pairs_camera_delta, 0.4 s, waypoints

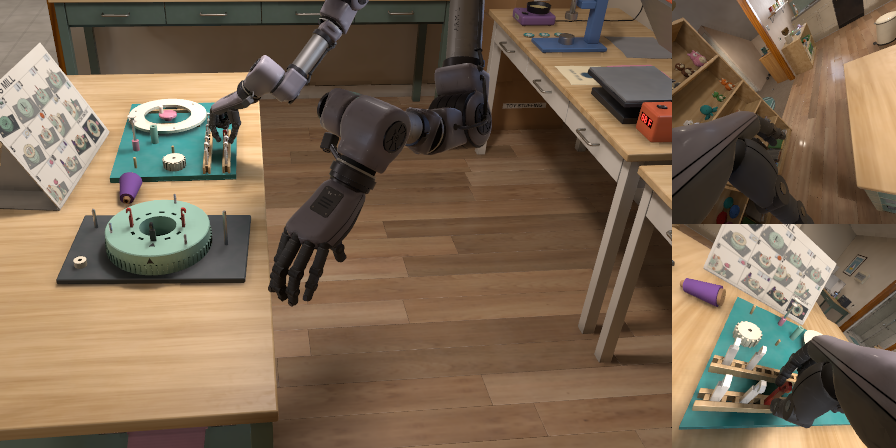R -295 -230 1931, -8 84 54, -94 -24 23, 7, tips 15 31 124, 22 62 125, 5 44 74, -11 40 66, -27 38 59. L -36 67 1028, -3 84 55, 72 -36 59, 96, tips 15 12 123, 26 -105 124, 5 -106 125, -16 -106 122, -40 -102 103. Base. Camera 947, 3 -84 -55

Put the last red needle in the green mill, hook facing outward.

R: position x=+0 y=+0 z=+0 grip=-7 thumb thumb_x=+0 thumb_y=+8 thumb_z=+0 index index_x=-1 index_y=-6 index_z=+0 middle middle_x=+0 middle_y=-1 middle_z=+0 ring ring_x=+0 ring_y=+0 ring_z=+0 little little_x=+0 little_y=+0 little_z=+0 | L: position x=+0 y=+0 z=+0 | base forward=+0 left=+0 turn_left=+0.0
